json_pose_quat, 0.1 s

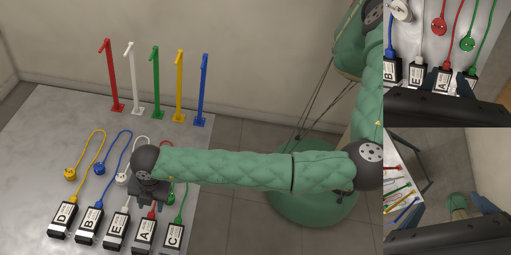R 782 62 1296, 0 0 -100, 0 -100 0, 110. L 637 880 877, 0 0 -100, -99 -10 0, 45. Camera 416 1348 1757, 17 -67 -73, -96 -29 5
{"right": {"position": [0.782, 0.062, 1.296], "rotation": [0.001, 1.000, -0.001, -0.001], "gripper": 0.110}, "left": {"position": [0.637, 0.880, 0.877], "rotation": [0.001, 0.743, -0.669, 0.002], "gripper": 0.045}}

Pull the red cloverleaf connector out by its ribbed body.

{"right": {"position": [0.782, 0.062, 1.297]}, "left": {"position": [0.637, 0.880, 0.851], "rotation": [0.001, 0.743, -0.669, -0.002]}}
